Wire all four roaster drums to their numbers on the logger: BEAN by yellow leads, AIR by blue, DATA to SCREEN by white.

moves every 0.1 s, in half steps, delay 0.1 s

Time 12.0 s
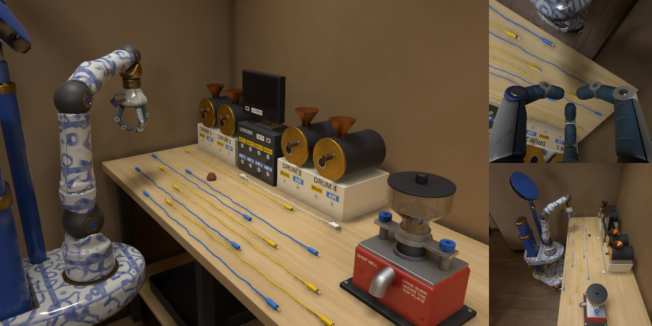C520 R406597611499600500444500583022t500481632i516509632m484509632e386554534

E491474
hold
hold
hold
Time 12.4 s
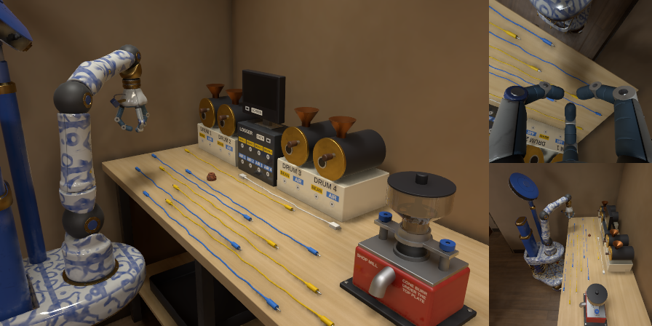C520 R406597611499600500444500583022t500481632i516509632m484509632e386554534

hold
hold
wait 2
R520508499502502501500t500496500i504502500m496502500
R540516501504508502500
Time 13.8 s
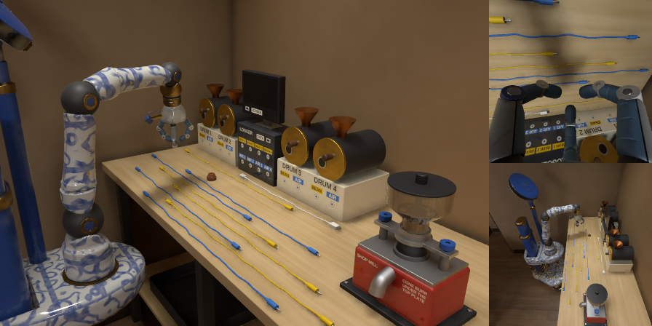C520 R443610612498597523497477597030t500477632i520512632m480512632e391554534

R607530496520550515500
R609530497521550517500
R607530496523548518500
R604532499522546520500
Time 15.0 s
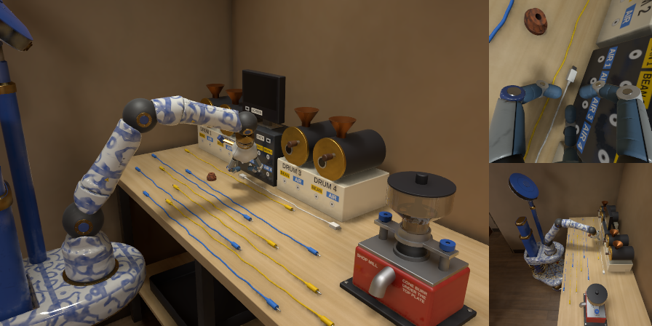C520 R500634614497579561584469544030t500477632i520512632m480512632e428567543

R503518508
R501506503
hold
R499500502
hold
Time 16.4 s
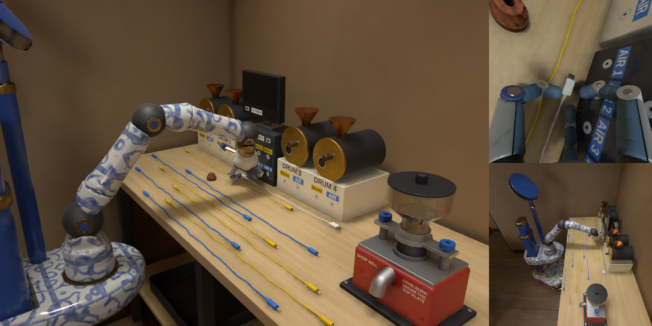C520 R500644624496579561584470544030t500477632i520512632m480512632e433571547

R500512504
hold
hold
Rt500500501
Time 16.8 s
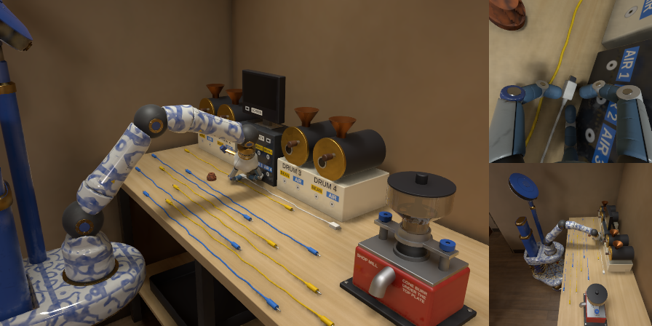C520 R500645624496579561584470544030t500477632i520512632m480512632e434572548

hold
hold
R502502501t500503501i497498500m503498500
R501500503t500505500i496498500m504498500
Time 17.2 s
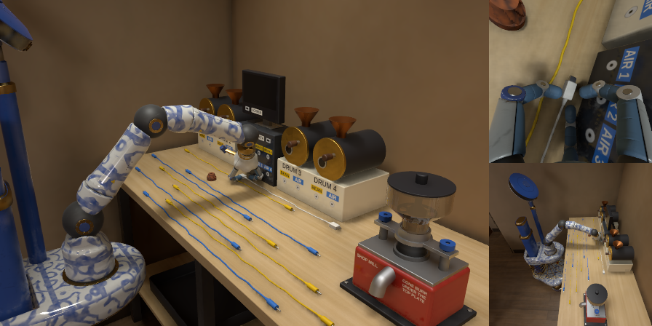C520 R500645624496579561584470544030t500478632i520512632m480512632e434572548

Ri496498500m504498500
R500502500t500501499i498499499m502499499
R500504500t500502498i495497497m505497497
Rt500503500i496498500m504498500
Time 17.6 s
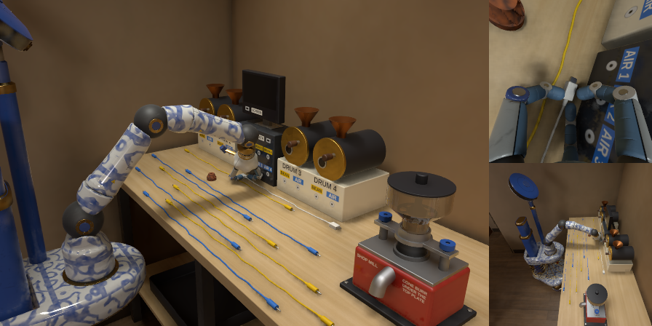C520 R500645625496579561584470544021t500482632i516509632m484509632e434572548

R500504500t500503501i497498501m503498501
R502506501t500498502i498498502m502498502
R502508501i497498501m498500501
Ri496498500
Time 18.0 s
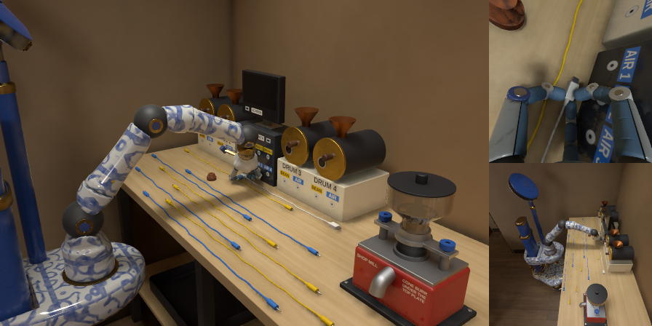C520 R500646625496579561584470544014t500483632i512507633m488508633e434572548

Ri495498500
R500510500i495497500
Rt500500501i499500500m500499500
Rt500503500i496497497m504497498
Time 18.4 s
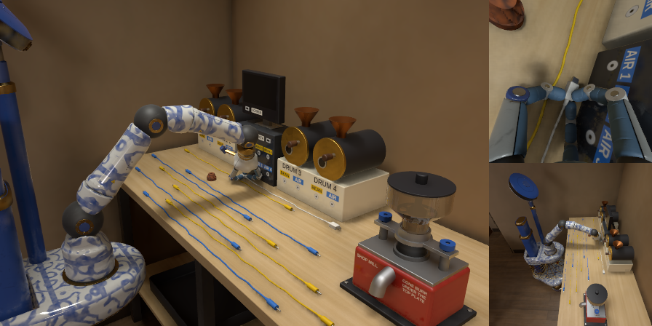C520 R500646625496579561584470544013t500483631i509505633m486509633e434572548

Rt500503499i495497496m505496497
hold
R502506501
R493498506
R484488513
R472480527
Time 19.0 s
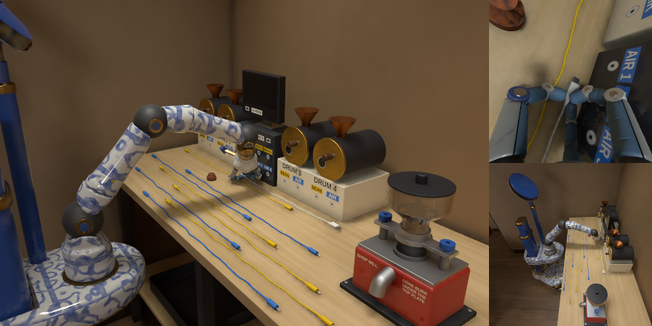C520 R499646625496579561585470544009t500484631i506504630m487509632e433572548

R463478539t500503499i498499499m505496497
R455484553t500503499i497498499
R447490565t500503499m504498498
R440494579t500502502i499500503m501499502
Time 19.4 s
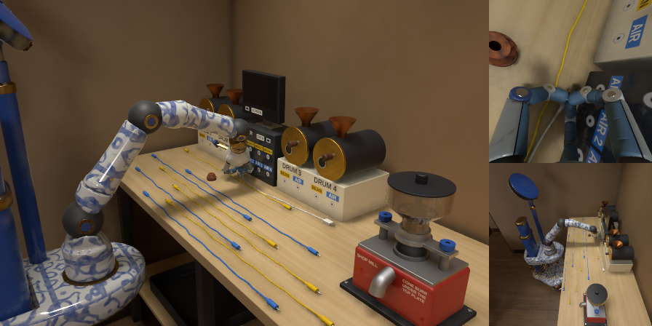C520 R491642633497579561584470544002t500487630i504502629m491505630e429570550

R435496590t500503502m502499502
R431498599t500503502m503499502
R438500589t500505500m504498500
R465500548t500506499m505497499
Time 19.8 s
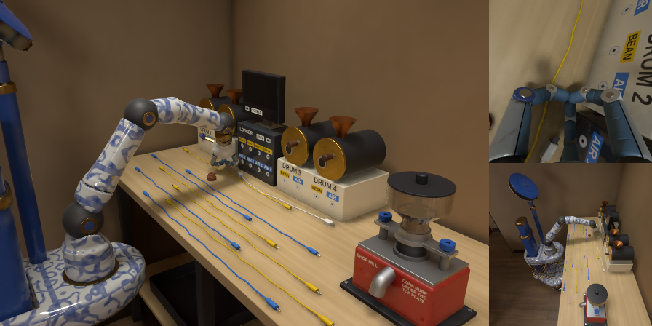C520 R480641649496579561584470544001t500489633i504502632m491505633e424570558

R491500511t500502499m503499498
Rt500503497i496497497m505498496
R499498497i496497497
R497488486t500499498i500500498m501500497
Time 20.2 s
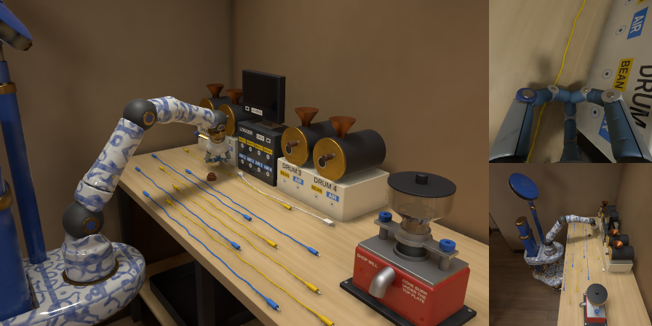C520 R473641659497579561584470544000t500491634i505503633m492504634e423571561

R494478472t500491500i509505500m493504499
R495468459500502500500t500487500i514508500m488507499
R502464449500506500500t500488500i514508500
R513464436500506500500
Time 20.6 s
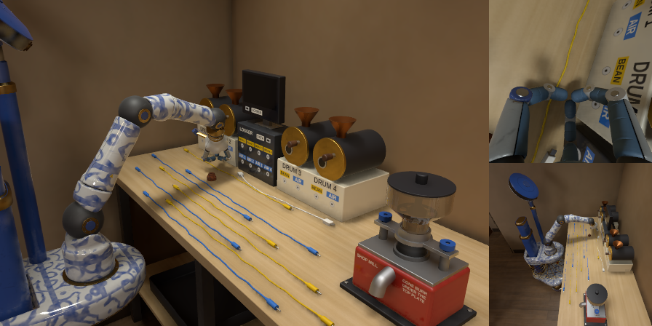C520 R472637653497579561585469544013t500484633i511507632m487507632e420567557

R528466427500506500500
R543470422499508502500
R556476421499508502500
R563486426500506500500
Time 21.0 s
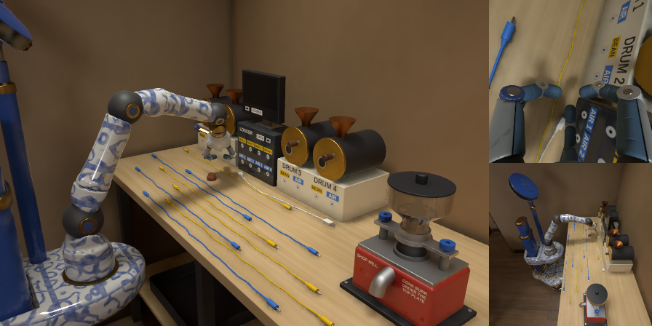C520 R477630640500579562586469539030t500477632i520512632m481511632e416562548

R564494433500506500500
R557504445
R553516455
R542528472
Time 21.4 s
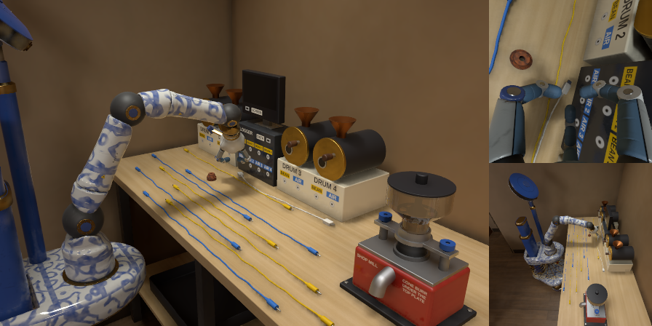C520 R491628623503579562589469535030t500477632i520512632m480511632e420563544

R529536486
R516534498
R507528505
R502518505
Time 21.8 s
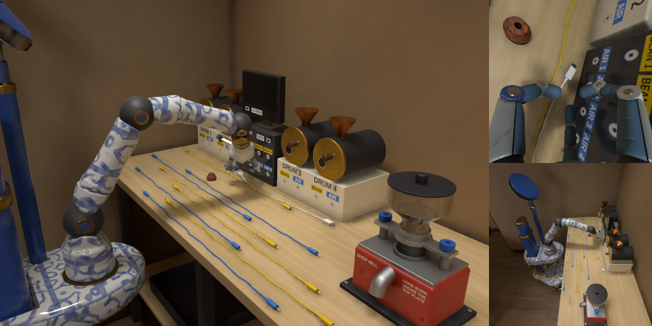C520 R498635619502579562589470535030t500477632i520512632m480511632e426566544

R501508503
hold
hold
hold
R497510514500496500500t500506500i496498500m504498500
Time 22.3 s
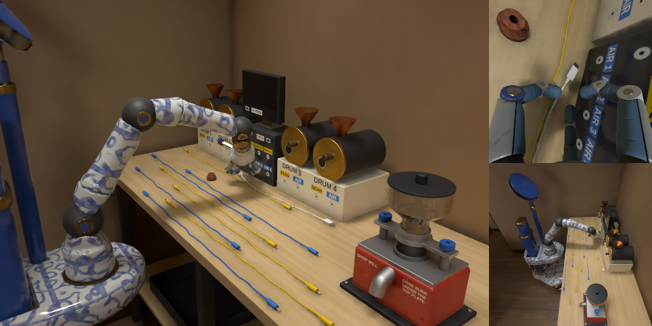C520 R499637620503579562589469535030t500477632i520512632m480511632e427567545

R496522526500492500500
R496528531500490500500m504498500
R497528529500490500500t500503500i496498500m503498500
R498526521t500500499i498499499m502499499
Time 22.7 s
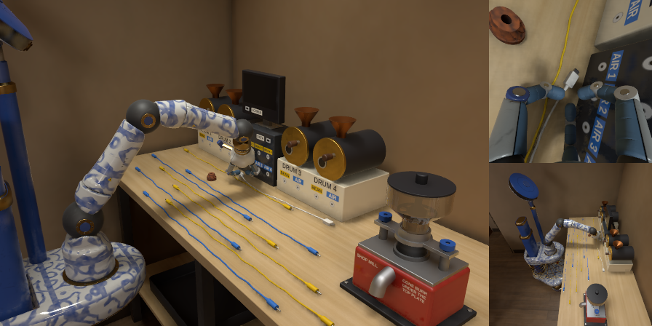C520 R498641624500579562587470539021t500482632i517510632m484509632e430569547

R497522512t500502498i495497497m505498497
R498516506t500503500i497498500m504498500
R499508502
R500506500t500503502i498499502m502499502
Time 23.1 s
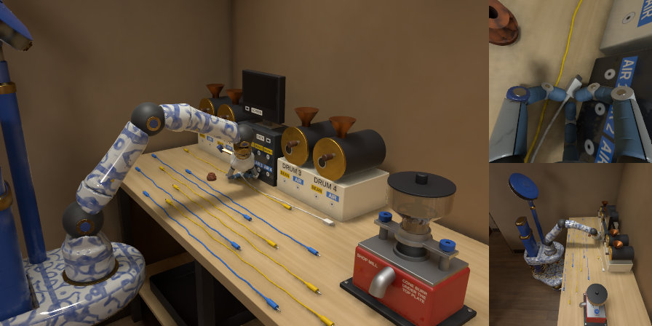C520 R497646628498579562586470542014t500485631i513508631m488507631e432571549

R502506501t500503501i497498501m503498501
Rt500504501i496498500m504497500
R502506501t500499501i496497500m499500500
R502506501t500499501i499499500m500499500
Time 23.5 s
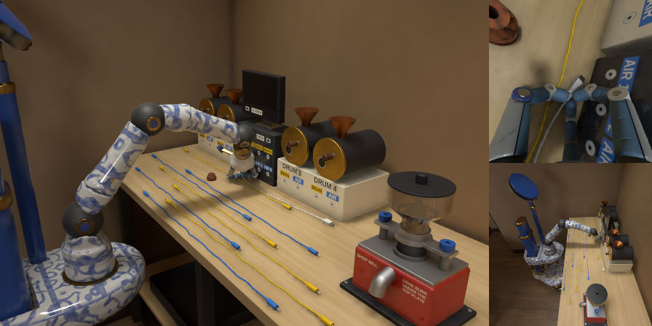C520 R497646627498579562586470542007t500489632i510506633m491506633e432571549

Rt500502499i495497497m504497497
Rm505496497
Rm505497497
R499504502t500504498i495497497m505496496
R493496506i495497497m506496495
R485484511t500505497i495497497m507495495
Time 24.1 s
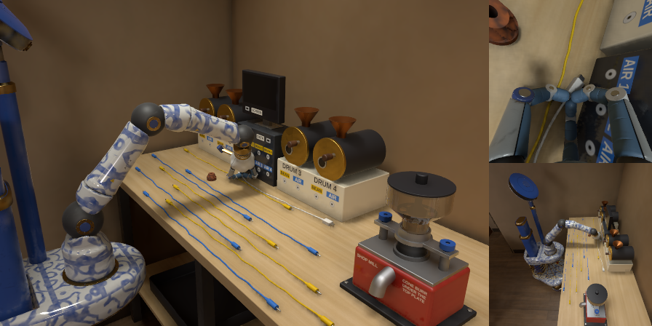C520 R497646628498579562586470541005t500489632i508505631m491506633e432571549

R474476522t500505497i496498498m507495495
R466478531i495498497m508494494
R460484546t500506497i494497497
R452490560t500507496i494497496m509493493
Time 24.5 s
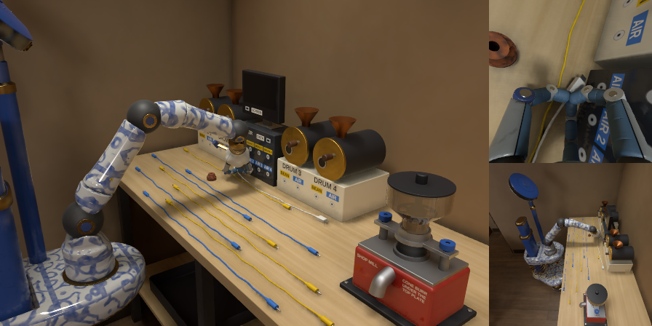C520 R492642632498579562586469542001t500490632i506503630m493506632e428569550

R444494574t500507495i493496495m510493492
R437498585
R435500590
R434500594
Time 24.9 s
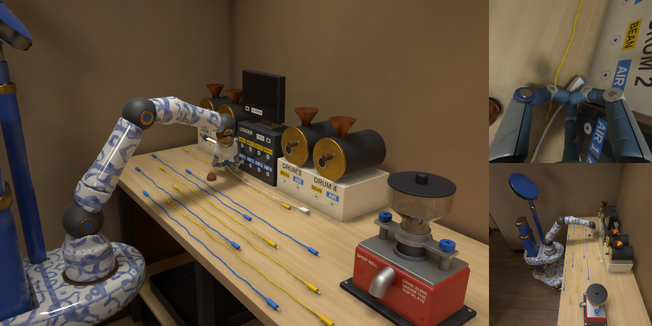C520 R480641648498579561586470542001t500490632i506503630m493506633e424569556

R438500589
R443502581
R452506569
R460508561
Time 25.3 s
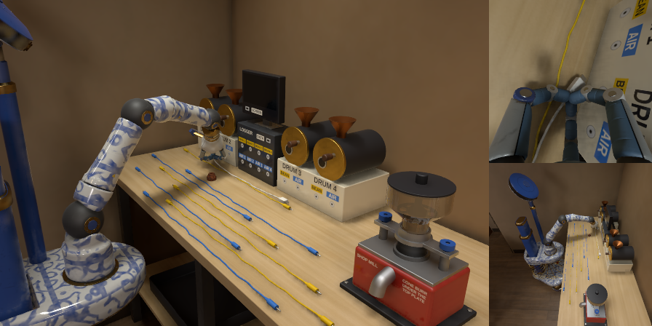C520 R467642667498579561586470542001t500490632i506503630m493506633e420572566

R465510553
R474512543
R482514529
R487510521
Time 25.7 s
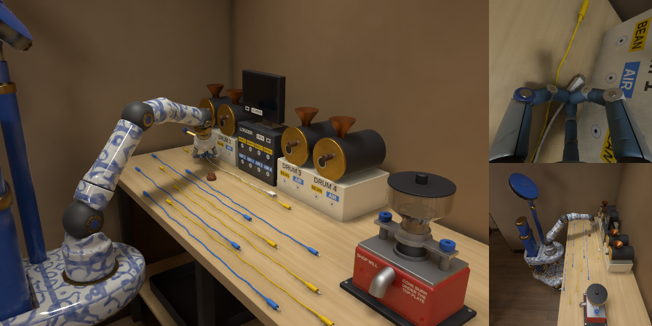C520 R459644678498579561586470542001t500490632i506503630m493506633e418576573

R494506510
R498502504
R499500502
hold
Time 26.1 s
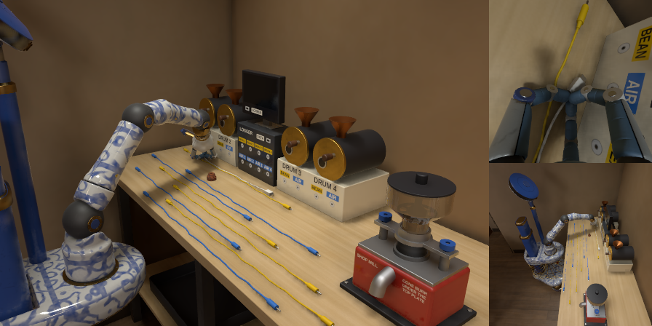C520 R457646682498579561586470542001t500490632i506503630m493506633e418577575

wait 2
Rt500507495i494497496m509493492
Rt500502498i500500499m503497496
Rt500496500i506504502m496501499
Rt500493500i509506503m493503500
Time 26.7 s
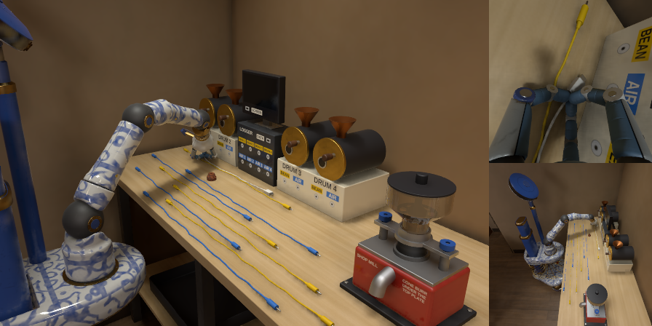C520 R457646682498579562586470542001t500490632i506503630m493506633e418577575

Rt500493501m492503501
Rm495502501
Rm498501500
hold
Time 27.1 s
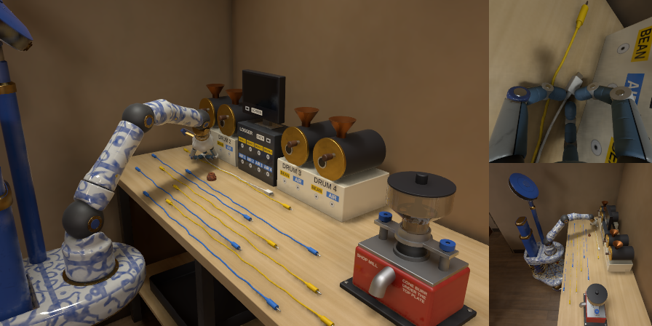C520 R457646682498579562586470542017t500484632i514508633m485508633e418577575

hold
hold
R500494500
R500482500
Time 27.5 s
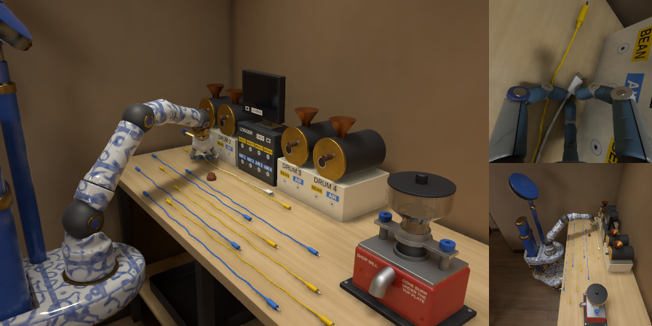C520 R457646682498579562586470542018t500483632i515508633m485509632e418577575

R497474492t500494500i505503499m495503500
R492472477t500494500i505503500
R488470461
R485466446
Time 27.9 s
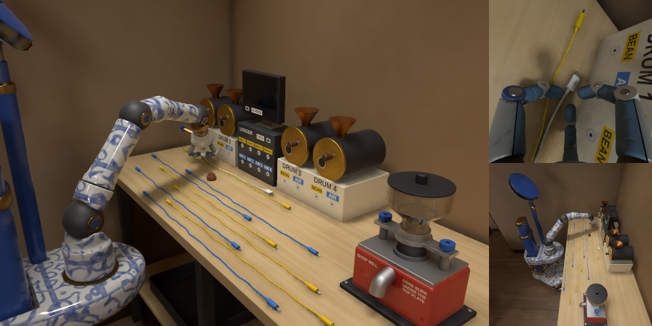C520 R456640679498579562586469542027t500478633i518511633m481511632e416575573

R486464434500498500500
R488464424500496500500
R493468417498488499500
R495472416497474501500
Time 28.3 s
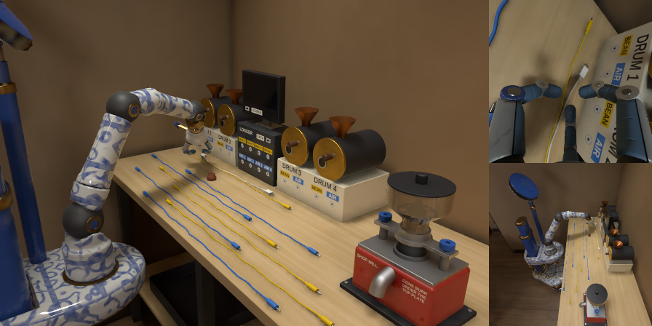C520 R453633666498578562585469542030t500477633i519511633m480511632e411565560

R500480411497462501500
R502484406499456502500
R501490408499456502500
R501500412497460501500
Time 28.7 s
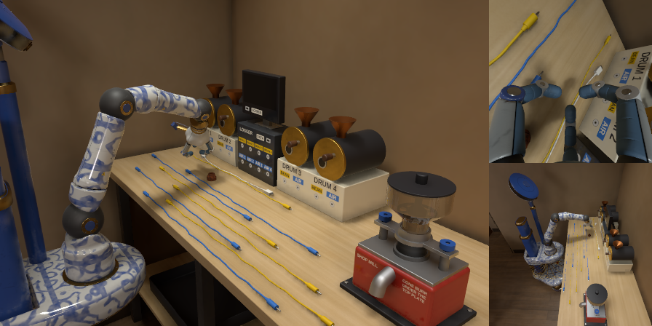C520 R452628647483578560572469562030t500477633i519511633m480511632e411561549

R499516428497464501500
R494532450499468502500
R494538474499478502500
R493536491498490499500
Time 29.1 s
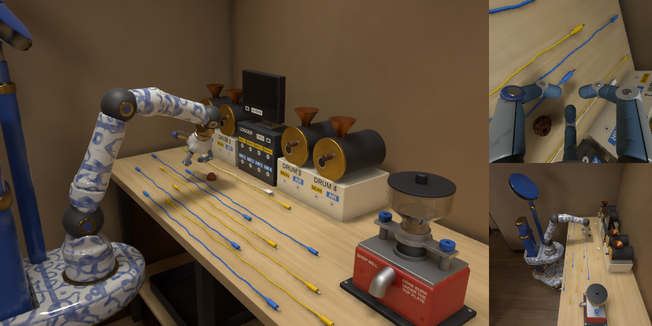C520 R451633630467578553552469580030t500477633i519511633m480511632e413560545

R496526500498496499500
R497512501
R499504502
R500502500
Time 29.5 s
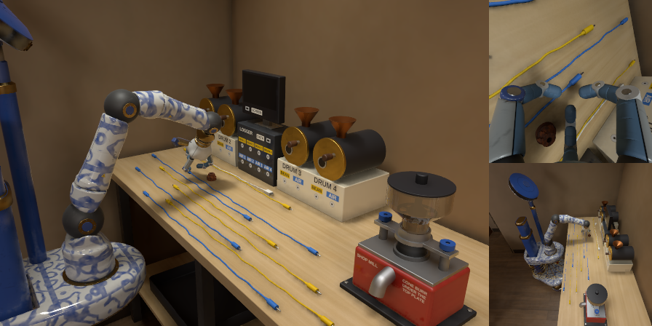C520 R450637630465579551549469581030t500477633i519511633m480511632e415561546

hold
hold
hold
R495510513500498500500t500506500i495497500m504498500e501504513
R489520526500496500500
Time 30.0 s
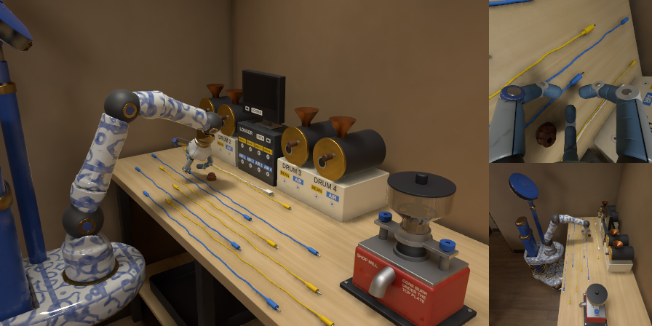C520 R450637630465579551549469581030t500477633i519511633m480511632e415561546

R487526531500494500500t500505500m504498500
R489528528500494500500t500501500i499499500
R491528522t500501499i497498498m503498499
R495522511t500501500i498499500m502499500
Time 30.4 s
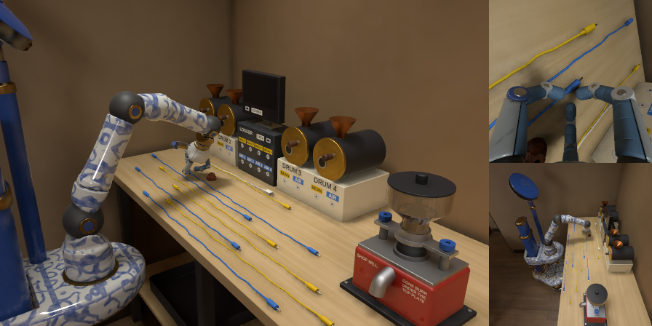C520 R448643636463579549546470583019t500482633i515509633m484509632e417564551

R497514503t500504500i496498500m504498500
R499508502t500504500i496498500m504498500
R501508503t500505500i496498500m504497500
R500508504t500505500i496497500m504497500
